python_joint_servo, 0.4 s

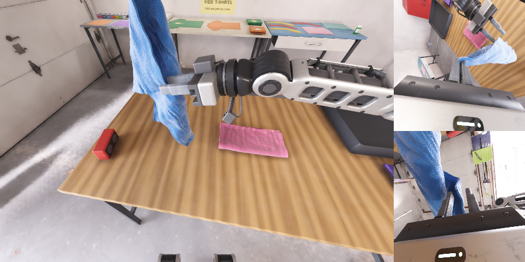R joints 83 41 -84 120 72 -20 15, 425 64 338, 29 92 -27, -95 30 0, 30. L joints 114 31 -66 65 123 -93 -119, 491 95 558, 12 -70 -71, -13 70 -71, 3. Torso joints 448. Base. Head 0 48. Camera 119 0 519, 67 0 -74, 0 -100 0
right.servo_j([1.449, 0.723, -1.461, 2.088, 1.256, -0.349, 0.261])
right.gripper.move(0.030)
left.servo_j([1.988, 0.550, -1.153, 1.128, 2.144, -1.632, -2.079])
left.gripper.move(0.003)
torso.move(0.448)
base.move(0.000, 0.000, 0.000)
head.move(0.001, 0.839)

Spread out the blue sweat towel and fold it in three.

right.servo_j([1.418, 0.676, -1.450, 2.057, 1.198, -0.359, 0.292])
left.servo_j([1.986, 0.552, -1.153, 1.132, 2.144, -1.630, -2.080])
left.gripper.move(0.001)
